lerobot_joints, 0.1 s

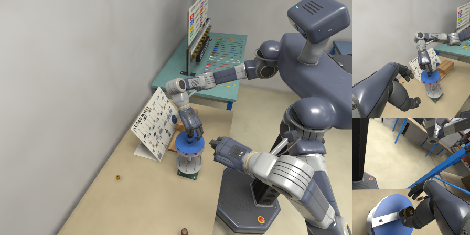R joints 3 70 -55 69 92 -99 -65, 434 68 1071, 0 0 -100, -60 80 0, 52, tips 14 10 125, 24 78 126, 6 77 125, -10 40 66, -21 40 59. L joints 90 71 -40 108 120 -96 -4, 334 292 1236, 0 -42 -91, -79 55 -25, 50, tips 14 -14 124, 24 -79 126, 6 -80 125, -10 -40 66, -21 -39 60. Torso joints 645. Base. Camera 460 648 1753, 6 -71 -71, -100 -5 -4
{"right_j1.pos": 3.2, "right_j2.pos": 70.4, "right_j3.pos": -54.9, "right_j4.pos": 68.9, "right_j5.pos": 92.3, "right_j6.pos": -99.1, "right_j7.pos": -64.6, "right_grip.pos": 55, "right_thumb_x.pos": 13.5, "right_thumb_y.pos": 10.1, "right_thumb_z.pos": 124.8, "right_index_x.pos": 23.7, "right_index_y.pos": 77.7, "right_index_z.pos": 125.9, "right_middle_x.pos": 6.1, "right_middle_y.pos": 77.4, "right_middle_z.pos": 125.4, "right_ring_x.pos": -10.0, "right_ring_y.pos": 40.4, "right_ring_z.pos": 65.8, "right_little_x.pos": -21.3, "right_little_y.pos": 39.7, "right_little_z.pos": 59.3, "left_j1.pos": 89.7, "left_j2.pos": 71.1, "left_j3.pos": -40.3, "left_j4.pos": 108.2, "left_j5.pos": 120.4, "left_j6.pos": -96.5, "left_j7.pos": -3.9, "left_grip.pos": 52, "left_thumb_x.pos": 14.4, "left_thumb_y.pos": -14.2, "left_thumb_z.pos": 124.3, "left_index_x.pos": 23.8, "left_index_y.pos": -79.5, "left_index_z.pos": 125.5, "left_middle_x.pos": 6.0, "left_middle_y.pos": -79.5, "left_middle_z.pos": 125.1, "left_ring_x.pos": -10.0, "left_ring_y.pos": -40.3, "left_ring_z.pos": 65.9, "left_little_x.pos": -21.4, "left_little_y.pos": -38.8, "left_little_z.pos": 59.7, "t1.pos": 645.4, "forward.pos": 0.0, "left.pos": 0.0, "turn_left.pos": 0.0}

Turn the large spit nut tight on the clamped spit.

{"right_j1.pos": 1.3, "right_j2.pos": 69.5, "right_j3.pos": -55.1, "right_j4.pos": 71.7, "right_j5.pos": 91.7, "right_j6.pos": -97.5, "right_j7.pos": -60.8, "right_grip.pos": 47, "right_thumb_x.pos": 15.4, "right_thumb_y.pos": 17.8, "right_thumb_z.pos": 124.3, "right_index_x.pos": 23.7, "right_index_y.pos": 77.5, "right_index_z.pos": 125.9, "right_middle_x.pos": 6.1, "right_middle_y.pos": 78.0, "right_middle_z.pos": 125.3, "right_ring_x.pos": -10.0, "right_ring_y.pos": 40.2, "right_ring_z.pos": 65.7, "right_little_x.pos": -21.0, "right_little_y.pos": 39.3, "right_little_z.pos": 59.7, "left_j1.pos": 89.8, "left_j2.pos": 71.0, "left_j3.pos": -40.2, "left_j4.pos": 108.0, "left_j5.pos": 120.5, "left_j6.pos": -96.7, "left_j7.pos": -4.2, "left_grip.pos": 52, "left_thumb_x.pos": 14.5, "left_thumb_y.pos": -14.2, "left_thumb_z.pos": 124.3, "left_index_x.pos": 23.5, "left_index_y.pos": -79.9, "left_index_z.pos": 125.5, "left_middle_x.pos": 5.9, "left_middle_y.pos": -79.6, "left_middle_z.pos": 125.0, "left_ring_x.pos": -10.1, "left_ring_y.pos": -40.4, "left_ring_z.pos": 66.0, "left_little_x.pos": -20.8, "left_little_y.pos": -39.1, "left_little_z.pos": 59.0, "t1.pos": 645.4, "forward.pos": 0.1, "left.pos": -0.1, "turn_left.pos": 0.0}
